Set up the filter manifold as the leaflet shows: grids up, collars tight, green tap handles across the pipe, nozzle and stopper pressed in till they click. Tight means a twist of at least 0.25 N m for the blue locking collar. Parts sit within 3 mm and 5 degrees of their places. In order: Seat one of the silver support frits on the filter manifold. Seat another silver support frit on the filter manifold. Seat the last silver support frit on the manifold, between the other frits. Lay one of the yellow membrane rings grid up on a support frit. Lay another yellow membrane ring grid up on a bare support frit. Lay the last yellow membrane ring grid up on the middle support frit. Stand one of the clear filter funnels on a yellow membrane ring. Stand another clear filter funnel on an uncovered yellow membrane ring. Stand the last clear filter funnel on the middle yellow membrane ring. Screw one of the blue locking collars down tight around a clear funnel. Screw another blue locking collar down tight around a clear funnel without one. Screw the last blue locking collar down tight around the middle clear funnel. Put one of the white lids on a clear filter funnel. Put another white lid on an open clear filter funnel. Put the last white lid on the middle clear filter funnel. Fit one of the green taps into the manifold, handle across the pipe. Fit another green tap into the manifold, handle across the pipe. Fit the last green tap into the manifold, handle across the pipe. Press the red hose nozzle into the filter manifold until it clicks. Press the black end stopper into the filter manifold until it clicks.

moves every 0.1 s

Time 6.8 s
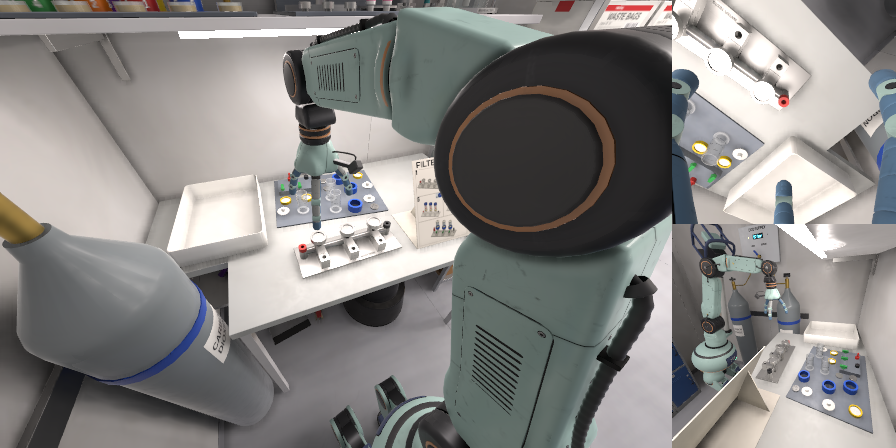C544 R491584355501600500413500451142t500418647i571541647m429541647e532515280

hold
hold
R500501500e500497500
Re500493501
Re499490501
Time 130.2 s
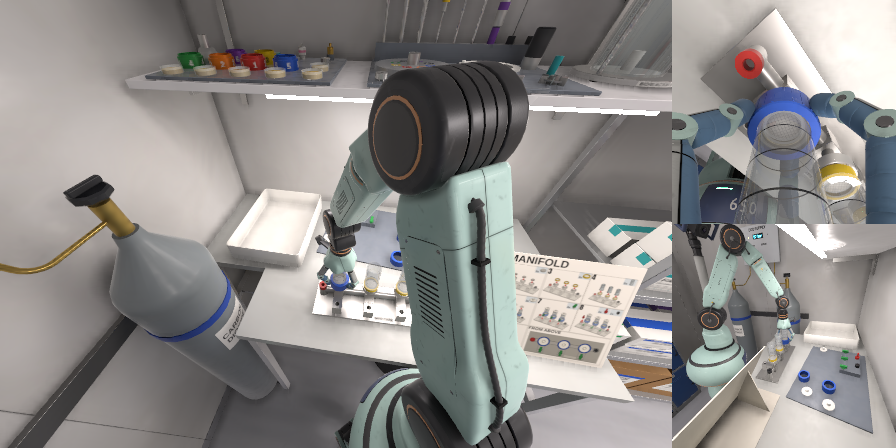C544 R504655347500600500597500526055t500464646i534513646m473522646e524522302

Rt500495500i504503500m495502500
Rt500491501i506508501m489502501
Ri505509501m491501501
Rt500496501i503506501m493500501
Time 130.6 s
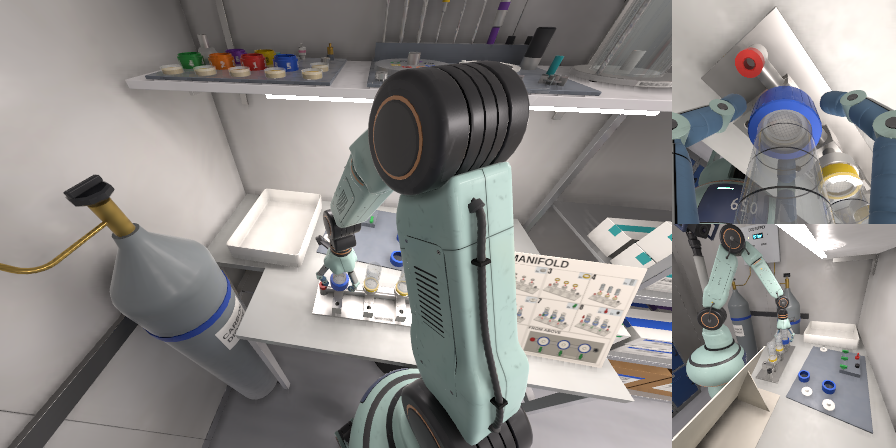C544 R504655346500600500597500526072t500456647i539521647m463523646e524522302

Rt500499500i500503500m497499500
hold
R500498501
R500489500
R500478500500499500500
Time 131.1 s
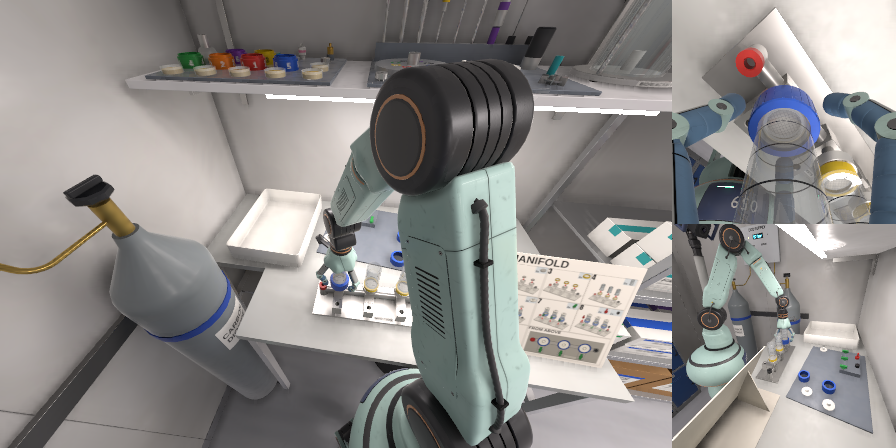C544 R504653346500600500597500526073t500456647i539522647m462523646e525521300

R500464500500492500500
R500453501500484500500
R503448502500477500500
R509449505500472500500
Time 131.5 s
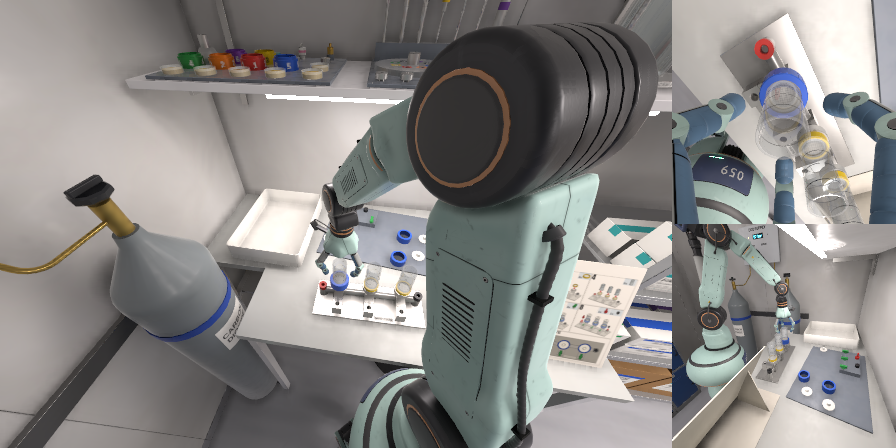C544 R504635347499600500589500546073t500456647i539522647m462523646e530515288

R518463511499468499500
R528478519499465499500
R539492527500463499500
R546503530500461499500
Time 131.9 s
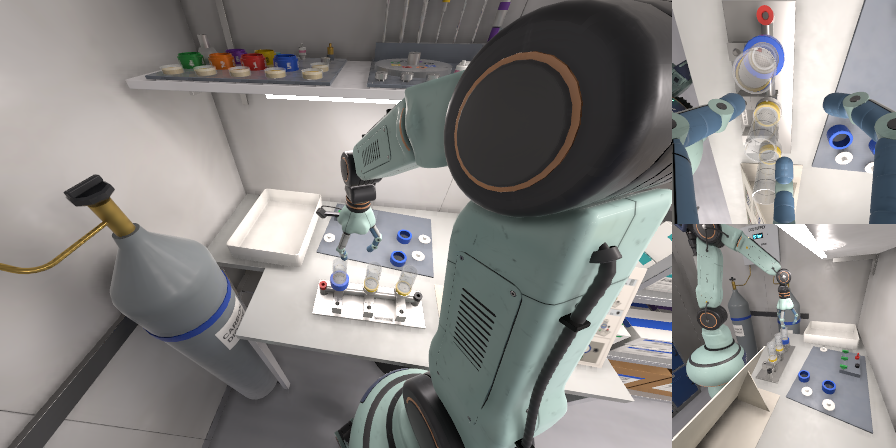C544 R516623354500600500555501584073t500456647i539522647m462523646e535513285

R549513531500459499500
R548521531501459499500
R545530529501459499500
R542538527501460499500
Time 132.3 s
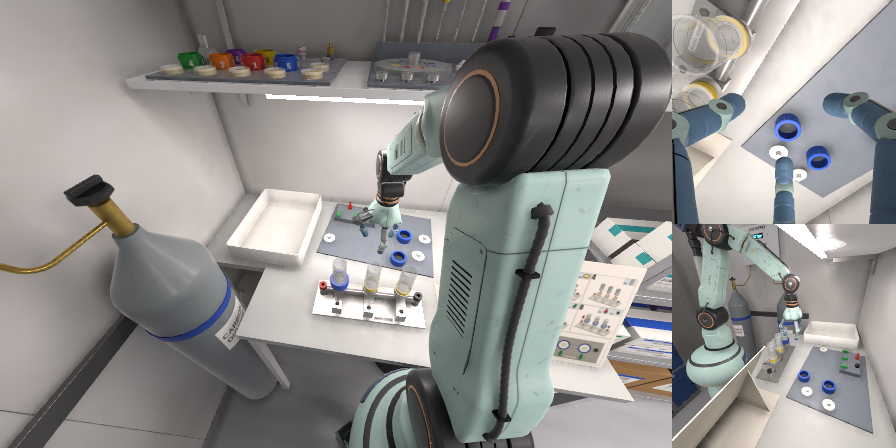C544 R536631367500600499496501600073t500456647i539522647m462523646e539518298

R538543524501462499500
R536544522501464499500
R533544521501468499500
R531542520501471499500
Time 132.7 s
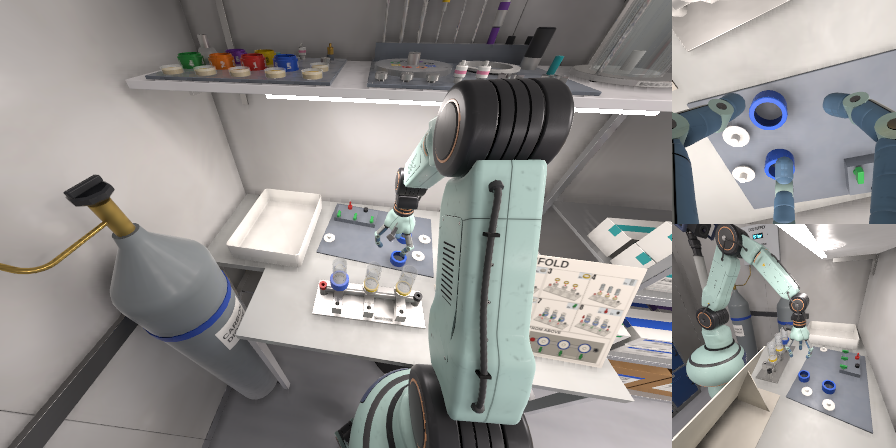C544 R552650377500600499445500584073t500456647i539522647m462523646e545528316

R525536516501476499500
R518530511501482499500
R512524507501490499500
R506516504
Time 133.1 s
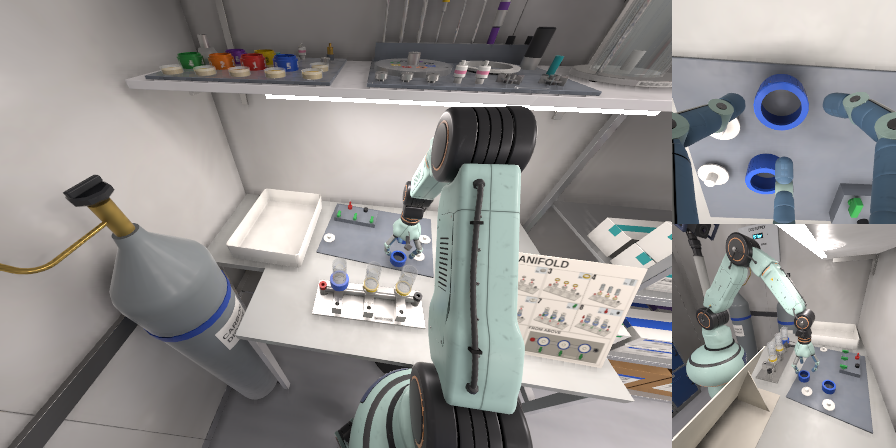C544 R561663383500600500424500565073t500456647i539522647m462523646e550537326

R503509502
hold
hold
R500501499500499500500
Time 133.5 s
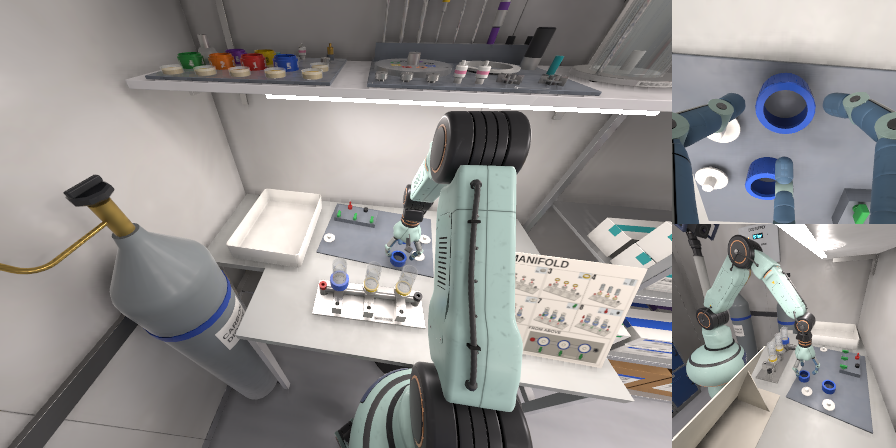C544 R561665384500600500424500565073t500456647i539522647m462523646e550538327

R499505499500495500500
R499510499500490500500
R499513499500490500500
R499514499500492500500
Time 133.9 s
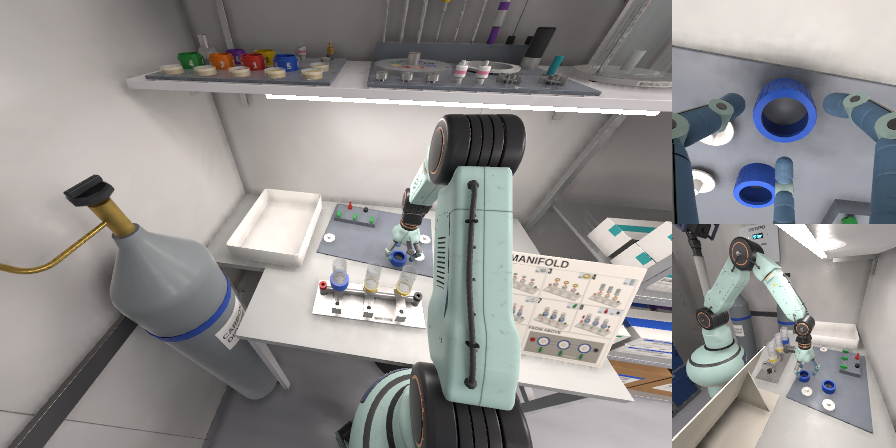C544 R561669383500600500417500556073t500456647i539522647m462523646e550540329

R499512499
R500508499
R500504500
hold
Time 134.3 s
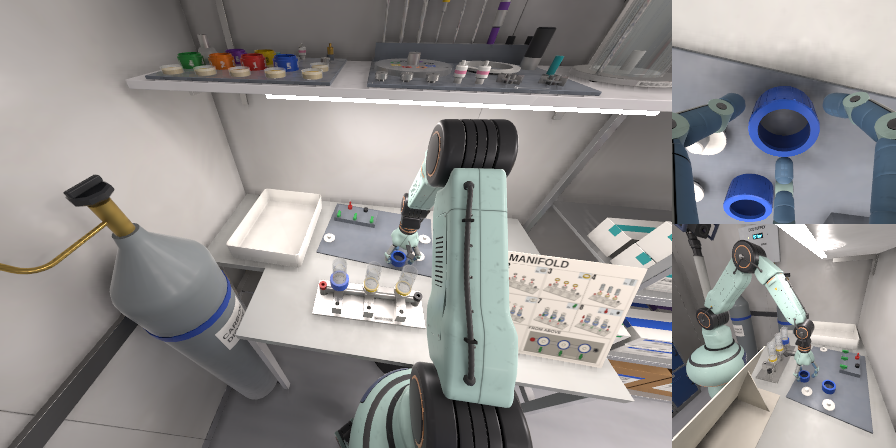C544 R561673383500600500415500553073t500456647i539522647m462523646e550542331

R500500500
hold
Rt500506500i495497500m505497500
Rt500512500i490494500m510494500
Rt500512500i490494500m510494500
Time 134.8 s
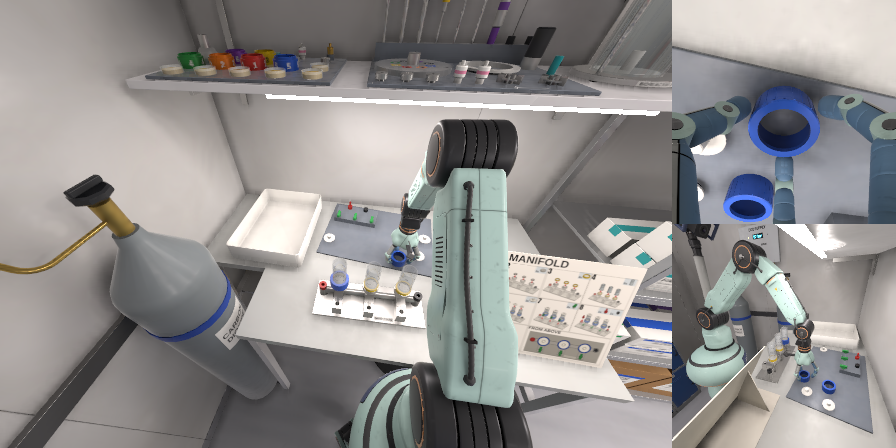C544 R561673383500600500415500553059t500463647i533519647m467519647e550542331

Rt500503499i496498499m504497499
Rt500513496i482490494m517490494
Rt500526489i467481483m532481483
R500499500500499500500t500535483i459476474m541477474
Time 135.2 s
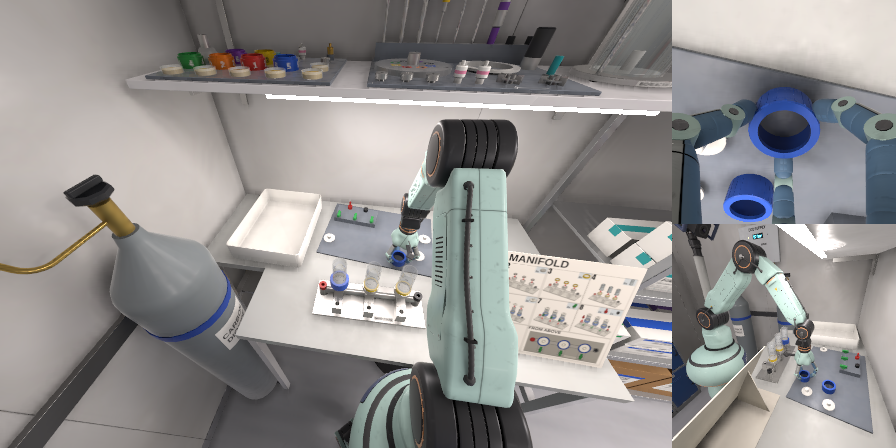C544 R561673383500600500415500553052t500467646i530517646m470517646e550542331

R500493499t500533484
R499485496500497500500m540478475
R498475491500490500500
R497468486500482500500
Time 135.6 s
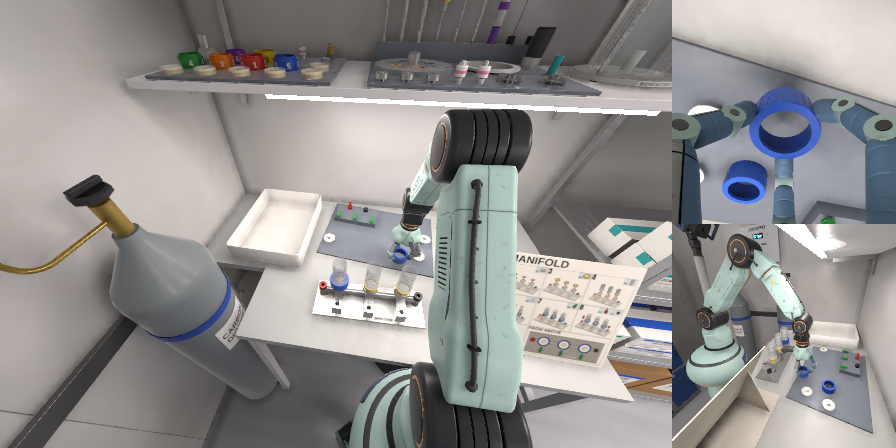C544 R560665380500600500410500543052t500468645i530517646m470517646e550538326

R497461481500474500500
R496456478499469500500
R495454476499466500500
R495454475500463500500
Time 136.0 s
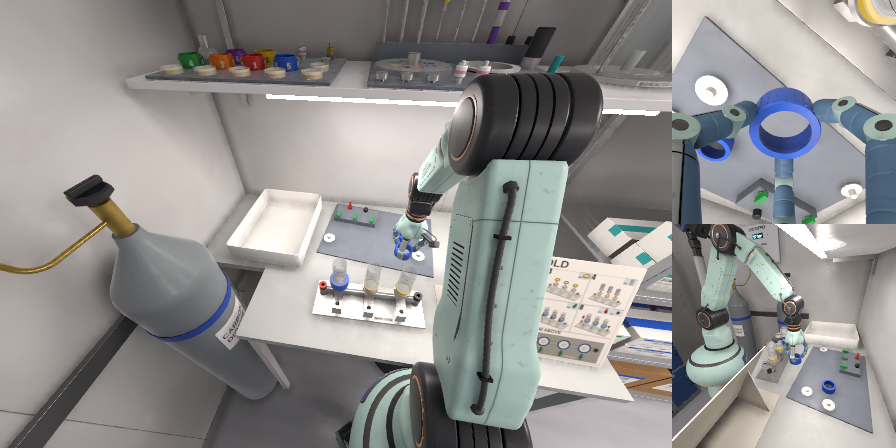C544 R558645370500600501400500496052t500468645i530517646m470517646e547525311

R495454474500461500500
R495456473499461499500
R494459471499461499500
R494464468499461500500
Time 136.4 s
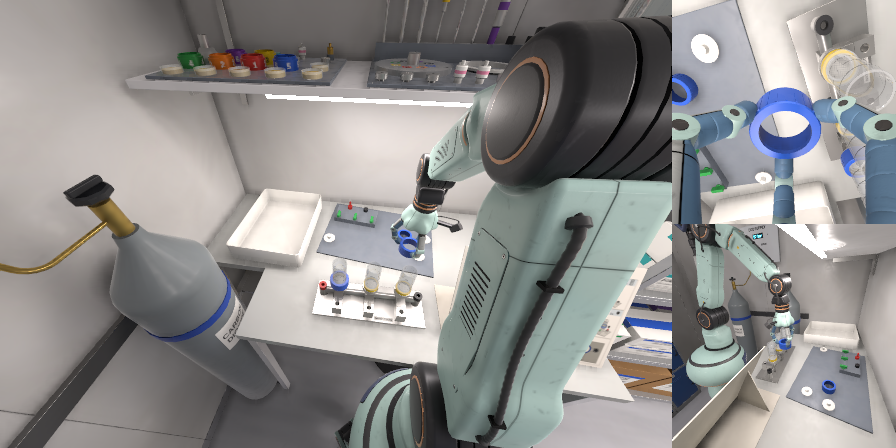C544 R556627358500600501419501441052t500468645i530517646m470517646e544515291

R494475467499464500500
R493487467499467500500
R494498470499472500500
R495506475499477500500
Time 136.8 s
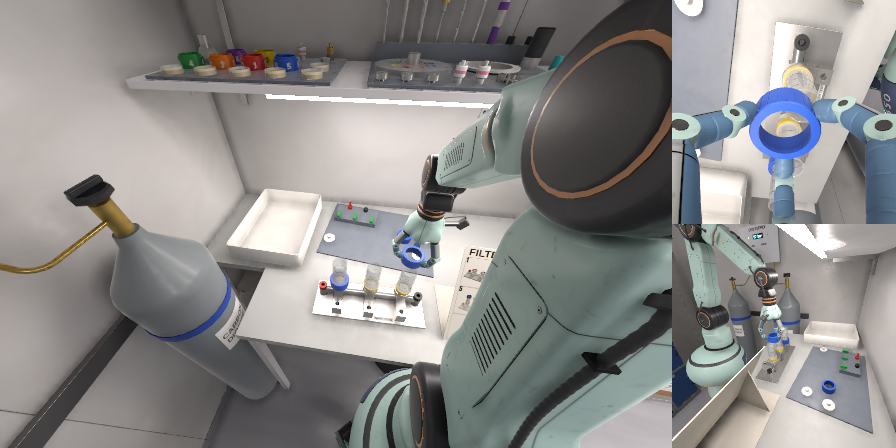C544 R554623344500600501454501411052t500468645i530517646m470517646e541511275

R497510484499487500500
R498510491499495500500
R499506496
hold
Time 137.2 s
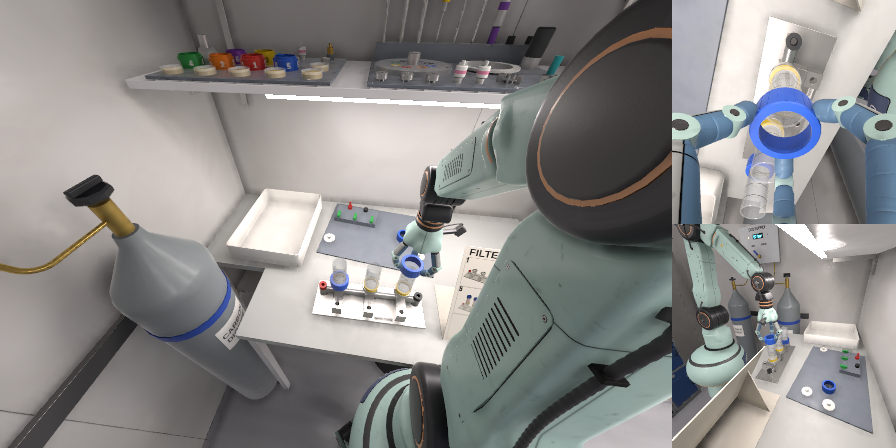C544 R553626340500600500462500407052t500468645i530517646m470517646e541510273

hold
hold
R501506500
R501512499
R501515500
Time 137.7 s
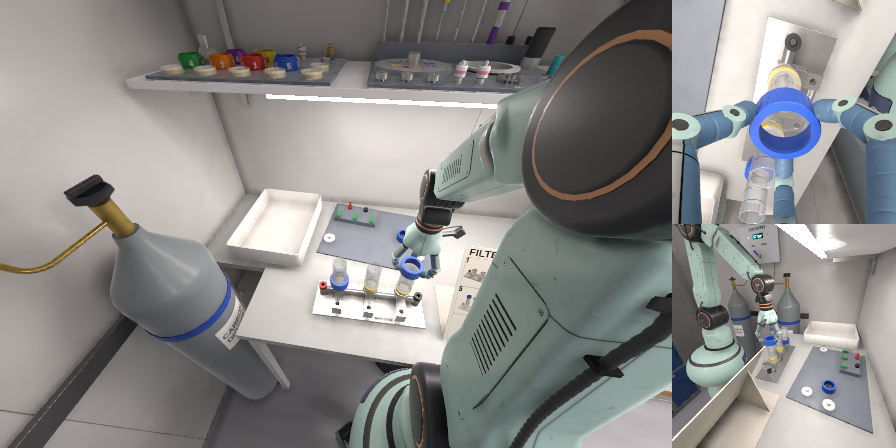C544 R553629340500600499462499408052t500468645i530517646m470517646e541511275

R500515500
R500514500
R500512500
R500507500
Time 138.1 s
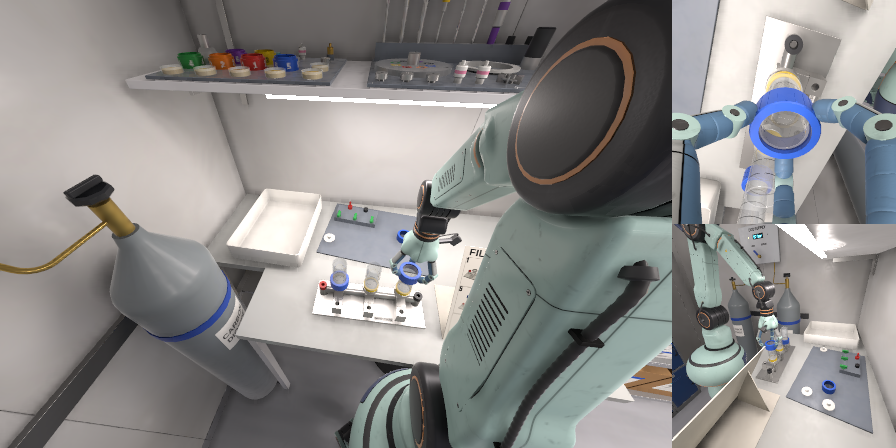C544 R553635340500600499462499408052t500468645i530517646m470517646e542512280

hold
hold
R500513500t500531486i460477474m540479475
R500527500
